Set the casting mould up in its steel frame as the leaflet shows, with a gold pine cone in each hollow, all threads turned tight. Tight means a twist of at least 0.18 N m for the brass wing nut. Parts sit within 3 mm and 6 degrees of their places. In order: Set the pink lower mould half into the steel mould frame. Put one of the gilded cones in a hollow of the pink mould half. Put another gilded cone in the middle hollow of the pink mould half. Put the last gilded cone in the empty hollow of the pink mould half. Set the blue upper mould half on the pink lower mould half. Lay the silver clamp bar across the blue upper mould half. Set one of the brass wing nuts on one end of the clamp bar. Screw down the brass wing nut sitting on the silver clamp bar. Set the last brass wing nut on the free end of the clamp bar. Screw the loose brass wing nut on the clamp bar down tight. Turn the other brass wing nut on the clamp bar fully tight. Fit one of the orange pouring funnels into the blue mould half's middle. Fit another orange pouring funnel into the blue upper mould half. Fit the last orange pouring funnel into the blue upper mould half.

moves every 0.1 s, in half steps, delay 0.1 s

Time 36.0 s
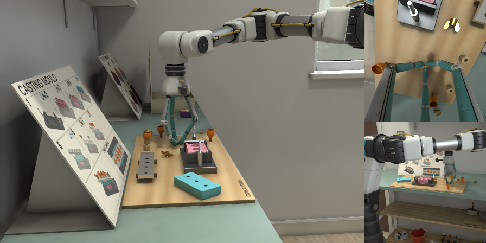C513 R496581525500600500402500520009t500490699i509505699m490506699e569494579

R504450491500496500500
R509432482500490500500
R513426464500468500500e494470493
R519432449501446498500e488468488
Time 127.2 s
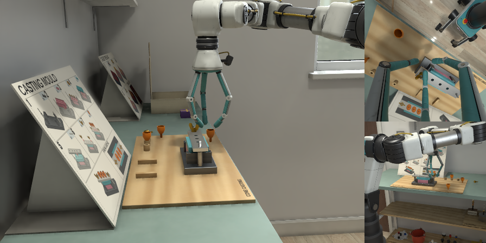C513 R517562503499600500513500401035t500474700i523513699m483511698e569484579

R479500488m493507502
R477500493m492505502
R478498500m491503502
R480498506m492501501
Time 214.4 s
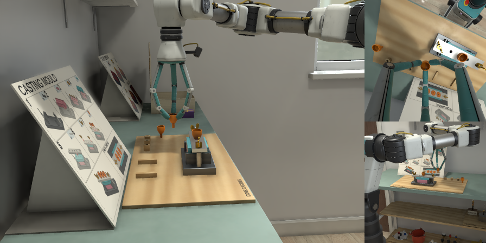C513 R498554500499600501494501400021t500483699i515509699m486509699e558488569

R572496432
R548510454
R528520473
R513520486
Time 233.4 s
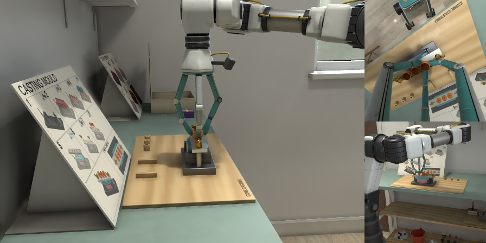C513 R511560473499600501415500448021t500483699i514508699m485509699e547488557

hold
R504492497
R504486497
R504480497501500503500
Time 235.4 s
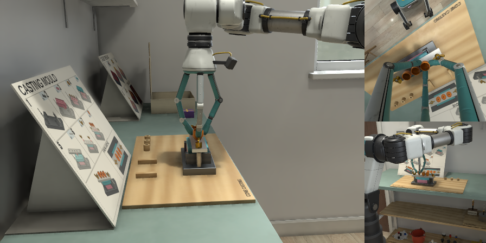C513 R511560473497600498415496448021t500483699i514508699m485509699e549489559

R501514498
R502512496
Rt500507498m508495497
R502496496t500508498i495497499m509494497
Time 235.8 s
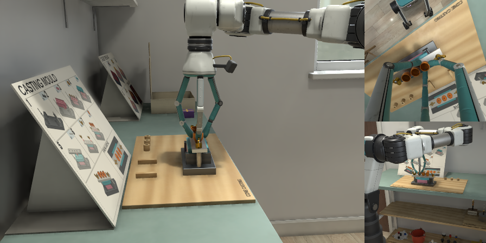C513 R511562474497600498415496448021t500482699i513508699m485508699e549490559

hold
hold
hold
hold
hold
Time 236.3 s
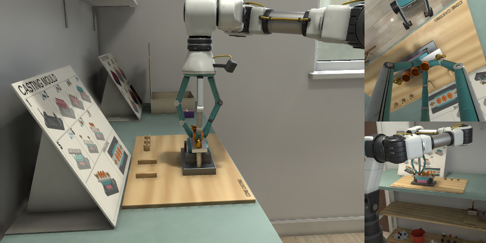C513 R511561474497600498415496448021t500483699i513508699m485508699e549490559

Rt500505498i497498499m506496498
Rt500501500i499500500m501499500
Rt500499500i501500500m499500500
Rt500499500i502501500m499501500
Rt500498500m499501500
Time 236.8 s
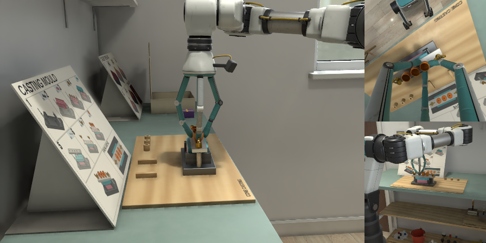C513 R511561474497600498415496448023t500481700i513508699m483509700e549490559

Rt500498500i504502501m498501500
Ri504502501
Ri505503501m500501500
hold
Ri506504501
Ri506504501
Ri507504502m500499500
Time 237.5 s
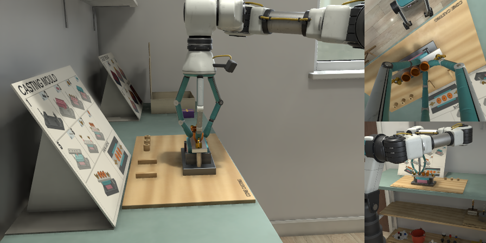C513 R511561474497600498415496448026t500479700i514508698m482510700e549490559

hold
Ri508505502
hold
Rt500498500i511506502m498501500
Ri511507502
Ri512507502
R503498495i512508502
Ri513508503
Ri513508503
Ri514508503
hold
Ri515509503
Ri516509503
hold
R502494492i516510504
R502486492i517510504
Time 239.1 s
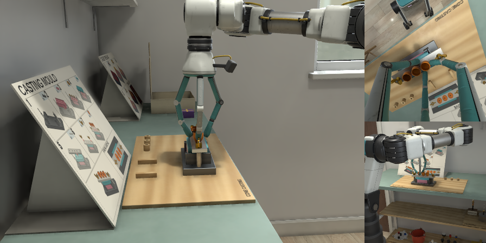C513 R511561474497600498414496448030t500477700i516510698m480511700e549490559

R503470493t500497500i521512504m497502500
R508448493t500491500i528516502m492505500
R517430497t500486500i531518500m488507500
R531412504501500498500t500486500i522513498m488508500
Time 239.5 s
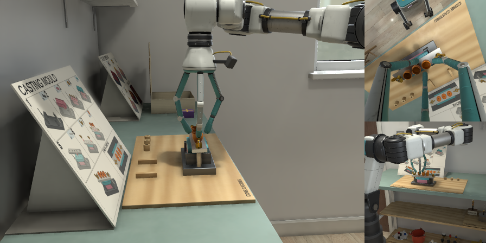C513 R511557474497600498415496448055t500470700i538522701m475514700e549487559

R544398510502500496500i498498499m492505500
R551396513503500495500i488493500
R549408512i487493500
R540430508503500495500i494496500e518458509
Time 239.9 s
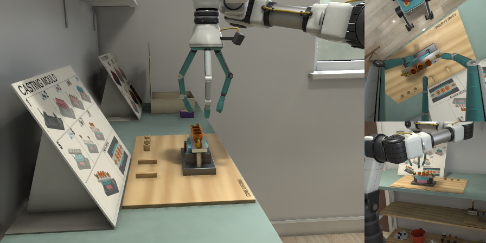C513 R516544475498600498415497448074t500459700i542524700m465520700e551481560

R529450505
Ri499499500
hold
hold
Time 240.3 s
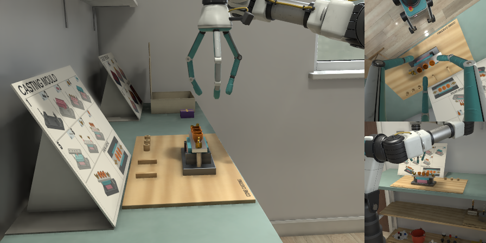C513 R521535476500600499415499448069t500459700i536521700m465520700e553475561

hold
hold
hold
hold
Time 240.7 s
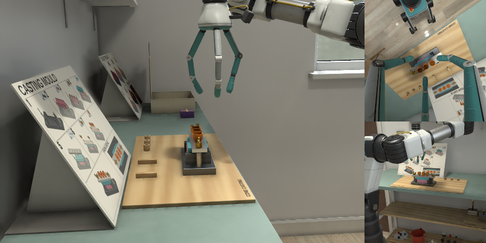C513 R522535476500600499414500448069t500459700i536521700m465520700e554475561

hold
hold
hold
hold
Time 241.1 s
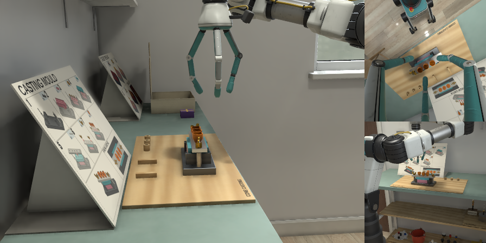C513 R522535476500600499415500448069t500459700i536521700m465520700e554475561

done
